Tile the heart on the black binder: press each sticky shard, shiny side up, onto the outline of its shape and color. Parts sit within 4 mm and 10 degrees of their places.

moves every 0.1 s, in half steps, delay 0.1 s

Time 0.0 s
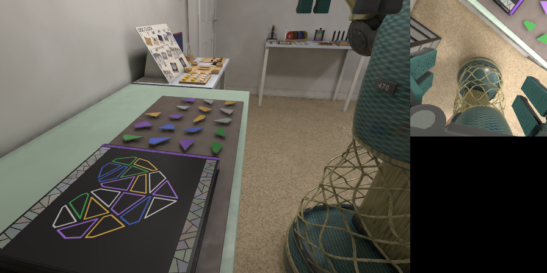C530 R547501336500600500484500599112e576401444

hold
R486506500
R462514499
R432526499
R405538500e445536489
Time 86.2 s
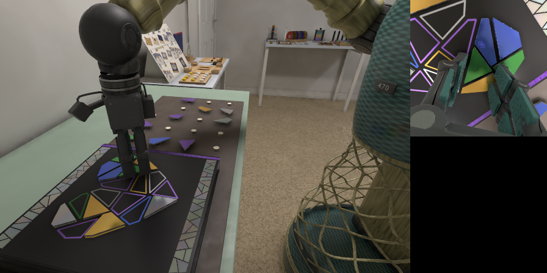C530 R466566340500600500467500594042e525456430

hold
R500494500
R496488501500500502500
R467488506502500514500e507490495
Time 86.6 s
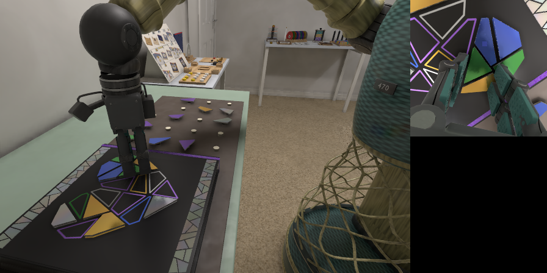C530 R466566340500600500467500594042e525455430

R442492513505500527500e510484485
R457500508505498521500
R486508502
R498520500500500502500
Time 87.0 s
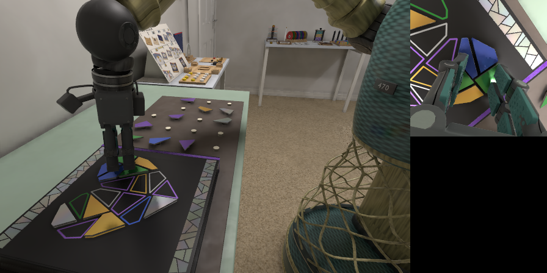C530 R458564342487599502467494594042e527453428

R500524500
R500522502
hold
hold
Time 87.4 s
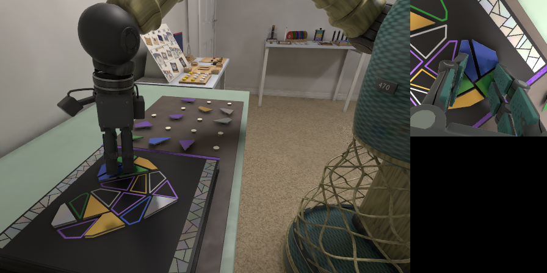C530 R458566341487599501467495594042e526454428

hold
R499492504
R501468508
R506462529503502496500e506480529
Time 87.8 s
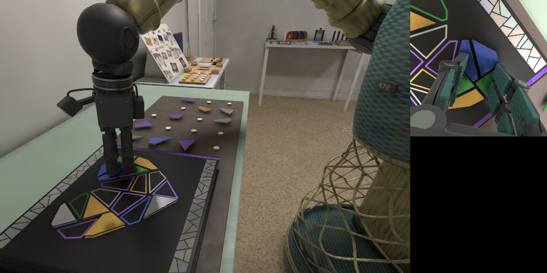C530 R458565342488599501467495594041e526454429

R515474556500504488500
R518490593496506481500
R525496618496508481500e502488611
R530496627497510490500e511480616
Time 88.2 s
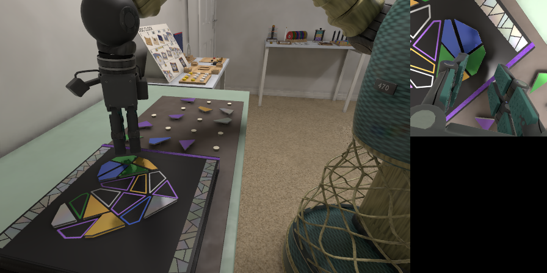C530 R460560354495600501469497595042e527450440

R529502631499510496500e520474611
R527504631500510498500e526472606
R529508631500510498500e531478603
R530510629500510498500e533482601
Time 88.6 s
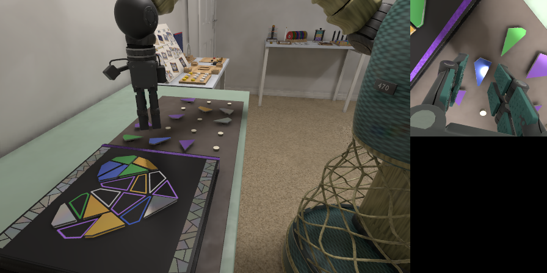C530 R466561381499600500476500597042e531445465

R530514629502510498500e534486597
R525516618502508498500e533492587
R523518604500506498500e531498575
R516516577500506500500e523500555
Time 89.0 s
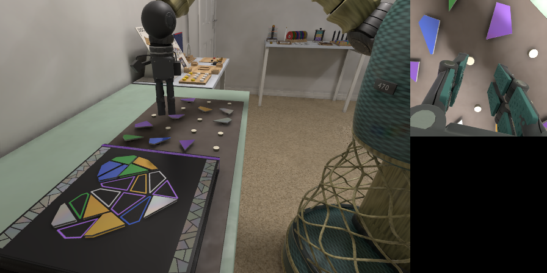C530 R472563408500600500483500599042e539442486

R510512548
R505508521
hold
R500500500
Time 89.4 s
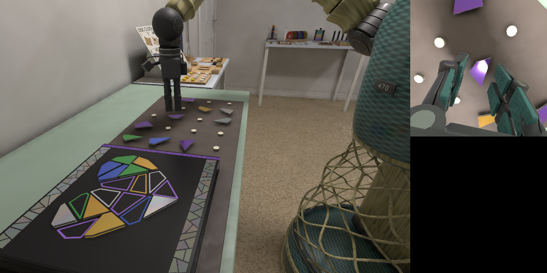C530 R475566420500600499485501599042e542442494

hold
R500504500
R502524500
R502544500502498500500
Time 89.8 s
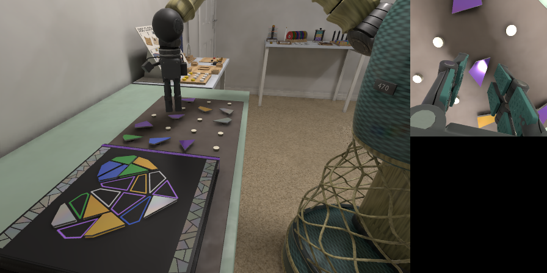C530 R475567420500600499485500599042e542442494

R500542500
R500528498e488516498
R500510498e493512505
Re497504504
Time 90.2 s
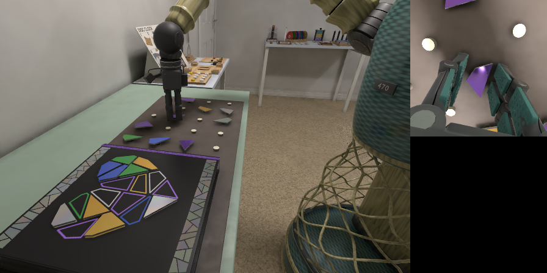C530 R475575420500600500484500599042e539445492

hold
R502500498500500500483
R502500500
hold
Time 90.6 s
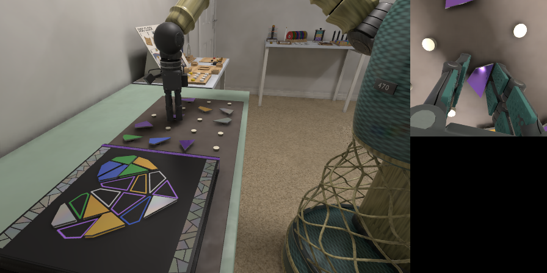C530 R475575420500600500484500599029e539445493

hold
R500494500
R500466498
R500442498
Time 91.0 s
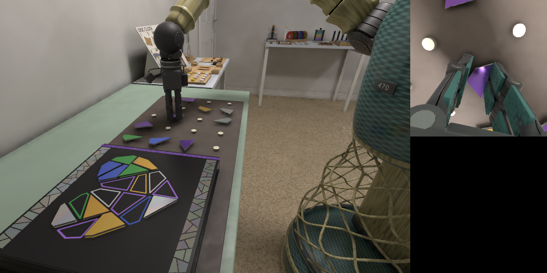C530 R475575420500600500484500599028e539445493

R502452500
hold
hold
hold
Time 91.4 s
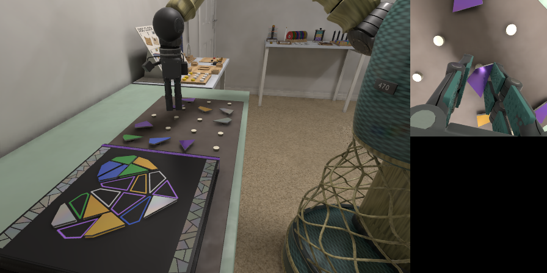C530 R475566420500600500485500599028e542441494

R496484471
R490472440500498500500e487498464
R482480407500494500500
R477494384500492500500
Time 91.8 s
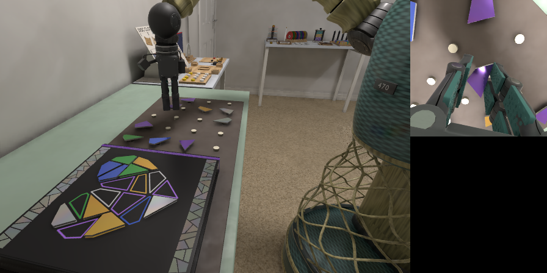C530 R474564414500600500484500599028e541441490

R476496374500492500500e460514402
R477490370498494500500e466518407
R476490372498494502500e470520405
R476492374500494502500e472524404
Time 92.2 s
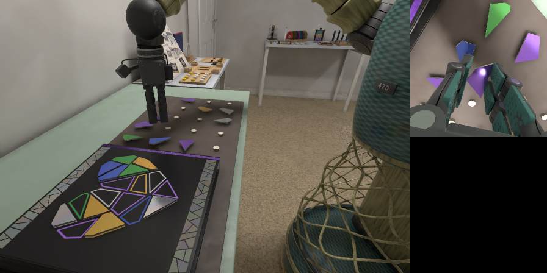C530 R468562385501600500478500598028e533443469

R476492374500492502500
R476494374498492500500
R476496372498494500500e481538399
R476496372500494502500e483544397
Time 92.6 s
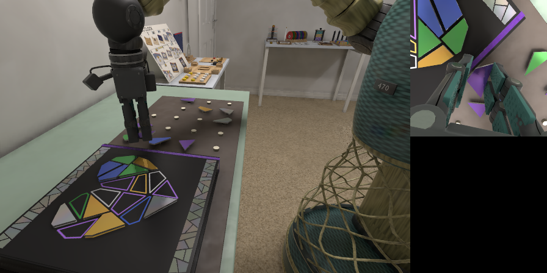C530 R463560357501600500473500596028e527449447

R476498374500494502500
R476500376498492502500
R476502374498492502500
R474504376500494502500e503568387
